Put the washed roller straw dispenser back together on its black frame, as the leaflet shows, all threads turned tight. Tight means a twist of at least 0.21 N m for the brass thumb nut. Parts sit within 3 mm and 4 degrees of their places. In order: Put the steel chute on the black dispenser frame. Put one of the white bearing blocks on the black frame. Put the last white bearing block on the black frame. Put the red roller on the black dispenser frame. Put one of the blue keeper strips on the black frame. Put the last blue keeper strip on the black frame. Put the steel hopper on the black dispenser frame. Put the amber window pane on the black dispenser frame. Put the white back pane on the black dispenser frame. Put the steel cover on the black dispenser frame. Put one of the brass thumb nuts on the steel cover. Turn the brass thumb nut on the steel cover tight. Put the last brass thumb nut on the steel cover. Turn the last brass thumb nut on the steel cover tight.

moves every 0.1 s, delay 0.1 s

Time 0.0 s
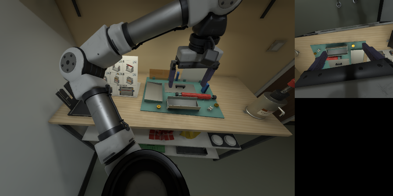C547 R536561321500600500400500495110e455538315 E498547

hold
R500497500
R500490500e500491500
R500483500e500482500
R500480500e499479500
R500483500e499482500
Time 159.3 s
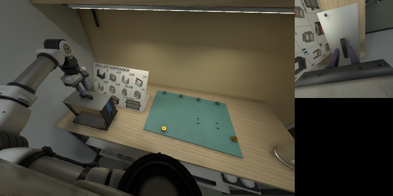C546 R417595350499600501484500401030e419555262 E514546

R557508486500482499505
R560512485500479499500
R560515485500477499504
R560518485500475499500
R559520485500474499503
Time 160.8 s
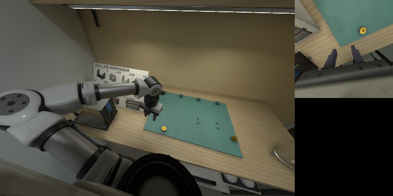C546 R511627327500600499590499456045e433548293 E514546

R542526490501488499500
R529526493501493499500
R515521496500497499500
R505515499
R501508500500500500500
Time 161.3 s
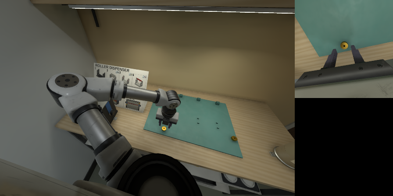C546 R527640323501600499595499470045e443552308 E514546

hold
hold
hold
hold
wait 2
R499504500
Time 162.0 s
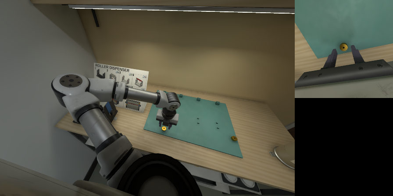C546 R527641323501600500595499470045e443552308 E514546

R499509500
R500515499
R500518500500499500500
R499515500
R500510500
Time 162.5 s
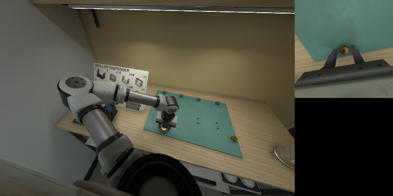C546 R527649322501600499596499471045e444556310 E514546

R500505500
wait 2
R500499500500500500460
R500500500500500500460
R500500500500500500460
R500500500500500500462
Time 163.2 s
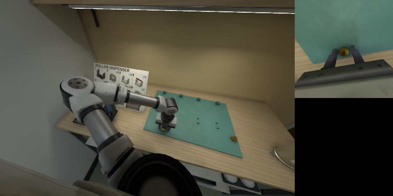C546 R527649322501600499596499471028e444557310 E514546

hold
hold
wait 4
R500495500
R500489500
R500482499
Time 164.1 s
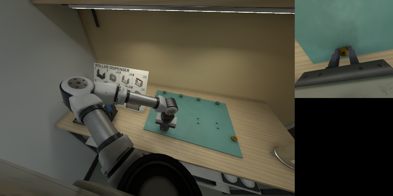C546 R527647322501600499596499471027e444556310 E514546

R500479500
R500482500
R500488500
hold
hold
